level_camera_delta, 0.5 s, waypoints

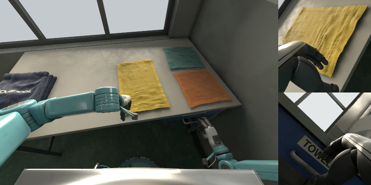R 355 630 208, -13 66 74, -11 -75 65, 43, tips 15 18 124, 21 76 126, 4 76 125. L -65 483 217, -4 98 -21, -21 -21 -95, 50, tips 15 -14 125, 21 -80 126, 4 -79 126. Base. Head 0 55. Camera 1306, 0 82 57, 100 0 0

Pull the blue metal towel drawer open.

R494531533494500499501t500500500m500500500 Lt500500500i500500500m500500501 E501499
